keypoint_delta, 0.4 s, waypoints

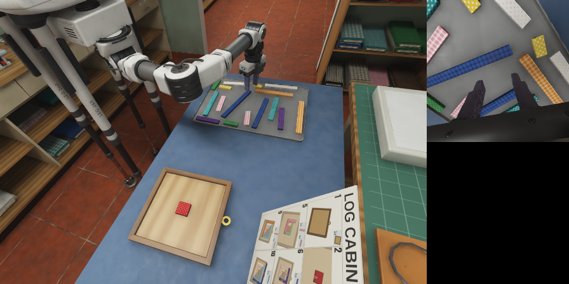R 119 560 782, -1 100 -1, 74 1 68, 44. Base. Camera 638, -7 77 64, 100 9 0

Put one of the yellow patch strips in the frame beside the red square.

R542514583508500495494499509
